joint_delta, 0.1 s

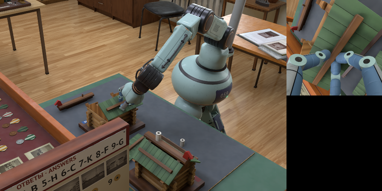R joints 78 53 64 -32 75 -65, -39 -628 174, -64 2 -77, 77 -2 -64, 9, tips 0 -16 146, 7 8 143, -7 8 143. Torso joints 272. Base. Camera 888 -1419 965, -61 60 -53, 69 72 2

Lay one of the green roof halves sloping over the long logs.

R502508499489492504491t500510496i496494496m503495497
